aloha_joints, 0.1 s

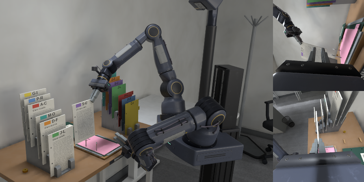R joints -3 17 -16 109 45 33 93, 524 -204 304, 53 48 -70, 62 -78 -7, 3. L joints 10 104 16 100 114 91 -131, 401 -129 112, 58 -73 37, 23 -29 -93, 18. Torso joints 576. Base. Camera 718 1175 746, -29 -92 -27, -95 29 4
[0.171, 1.821, 0.278, 1.753, 1.981, 1.593, -2.295, 0.16, -0.060, 0.296, -0.285, 1.897, 0.784, 0.569, 1.619, 0.03, 0.576, 0.000, 0.000, 0.000]

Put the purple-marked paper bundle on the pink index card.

[0.185, 1.816, 0.291, 1.683, 1.877, 1.669, -2.228, 0.16, 0.004, 0.294, -0.323, 1.828, 0.776, 0.790, 1.691, 0.00, 0.576, 0.000, 0.000, 0.000]
